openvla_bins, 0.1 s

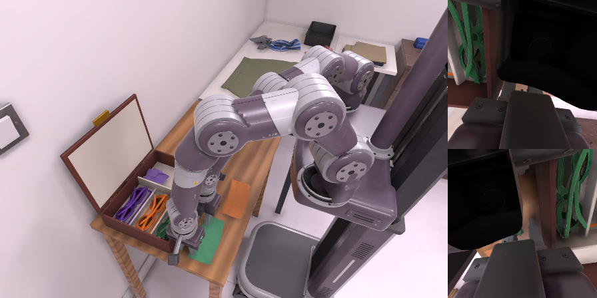R -71 229 893, -9 75 66, -92 -32 24, 27. L -108 296 823, -3 67 75, 92 31 -24, 27. Base. Camera 813, 5 -71 -70

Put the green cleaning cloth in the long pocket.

128 127 127 128 128 128 73 128 127 127 128 128 128 72 128 128 128
